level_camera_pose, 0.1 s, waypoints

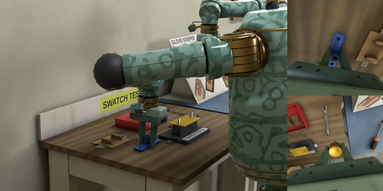R 247 325 1797, -1 100 0, 55 1 83, 37. L 20 512 1434, -1 100 0, -83 0 55, 27. Base. Camera 1387, 0 24 97, 100 -1 0
R562581699499600500555501583037 L505628609499600500417500555027 B500500500

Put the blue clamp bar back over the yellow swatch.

R562581699500600500555500583032 L505618609499600500417499555000 B501500500
